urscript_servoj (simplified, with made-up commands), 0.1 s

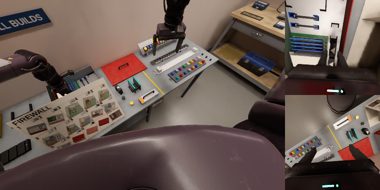R joints 135 27 -132 89 -74 39 142, 536 -200 340, 0 0 -100, 0 100 0, 110. L joints 100 56 -123 82 -67 9 -125, 514 395 105, 0 0 -100, -88 -48 0, 32. Torso joints 815. Base. Camera 122 -9 668, 48 -8 -87, -17 -99 0
right: servoj([2.3537, 0.4777, -2.2986, 1.5509, -1.2856, 0.6803, 2.4870])
right: rq_move(0)
left: servoj([1.7537, 0.9775, -2.1436, 1.4294, -1.1611, 0.1514, -2.1838])
left: rq_move(180)
set_torso([0.815])
set_base([0.000, 0.000, 0.0000])

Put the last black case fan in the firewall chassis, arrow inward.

right: servoj([2.3508, 0.4755, -2.3005, 1.5450, -1.2847, 0.6818, 2.4836])
left: servoj([1.7648, 0.9044, -2.0986, 1.3653, -1.2228, 0.1864, -2.0665])
left: rq_move(160)
set_base([0.000, 0.000, -0.0001])
